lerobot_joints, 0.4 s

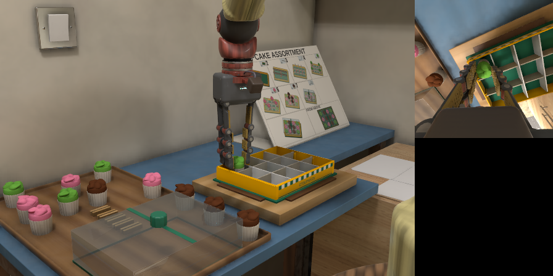R joints 60 45 21 60 0 54 -15, 404 -643 86, -1 0 -100, -70 -71 0, 33. Torso joints 278. Camera 125 243 393, 35 -89 -28, -93 -36 0
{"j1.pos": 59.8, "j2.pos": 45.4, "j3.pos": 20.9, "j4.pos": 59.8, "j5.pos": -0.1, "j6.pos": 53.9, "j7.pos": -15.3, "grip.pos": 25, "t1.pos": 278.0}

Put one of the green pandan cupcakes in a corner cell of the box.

{"j1.pos": 59.8, "j2.pos": 45.6, "j3.pos": 21.0, "j4.pos": 59.6, "j5.pos": -0.1, "j6.pos": 53.8, "j7.pos": -15.3, "grip.pos": 33, "t1.pos": 278.0}
